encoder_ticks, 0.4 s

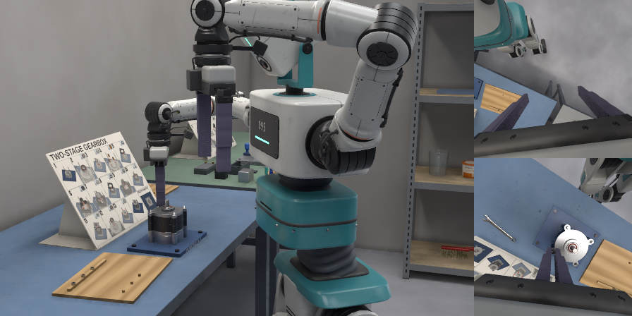R joints 31 91 -30 125 -89 90 -132, 325 -394 963, 0 0 -100, 22 97 0, 9. L joints -6 135 35 107 -40 95 -143, 337 284 1225, 0 0 -100, 0 100 0, 128. Torso joints 393. Base. Camera 610 1371 1450, -27 -94 -20, -96 28 0
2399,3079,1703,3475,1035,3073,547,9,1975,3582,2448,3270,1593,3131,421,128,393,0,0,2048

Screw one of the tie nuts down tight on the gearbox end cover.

2394,3085,1706,3480,1034,3067,1002,0,1976,3582,2448,3270,1593,3131,421,128,393,0,0,2048
